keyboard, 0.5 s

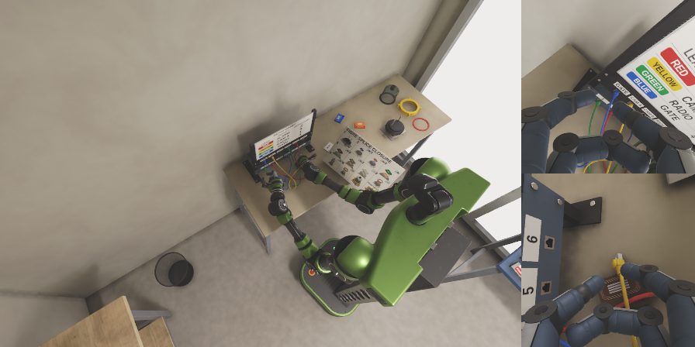R 213 1638 909, 10 82 56, 59 40 -70, 0, tips 0 -12 145, 12 21 146, -12 -22 98. L -28 1401 678, -40 55 74, 51 -53 67, 0, tips 0 13 146, 12 -21 146, -12 22 97. Base. Camera 2552, -4 89 45, 100 5 0

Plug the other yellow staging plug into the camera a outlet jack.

R> a7 f4 s4 k12 e7 l6
